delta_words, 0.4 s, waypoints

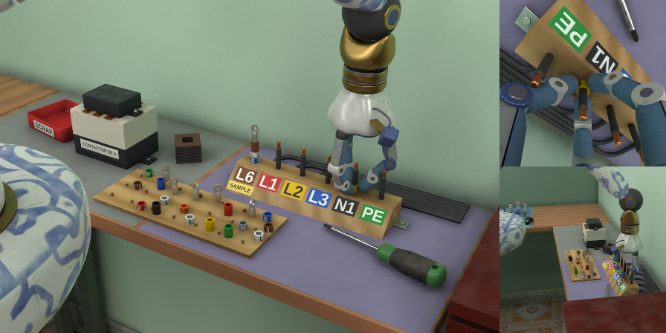R 156 479 827, 0 100 0, -96 0 28, 12, tips 0 -14 146, 13 7 146, -12 7 146. Base. Camera 1243, 0 48 88, 100 -1 0

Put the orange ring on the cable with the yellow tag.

R up 24 open 4t500497501i501501501m498501501 B500500500
